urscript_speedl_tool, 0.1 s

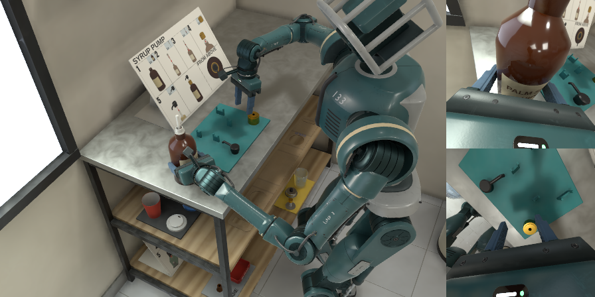R 4 1027 1289, -11 99 -9, -54 2 84, 58. L -192 1063 1074, -46 35 81, 87 0 50, 85. Base. Camera 1140, -5 69 72, 100 7 0

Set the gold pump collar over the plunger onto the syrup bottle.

speedl(in_tool([-0.115, 0.035, 0.074, -0.05, -0.32, 0.10]), a=5) # right
rq_move(120) # right
speedl(in_tool([0.000, 0.000, 0.000, 0.00, 0.00, 0.00]), a=5) # left
rq_move(81) # left
set_base([0.000, 0.000, 0.00])
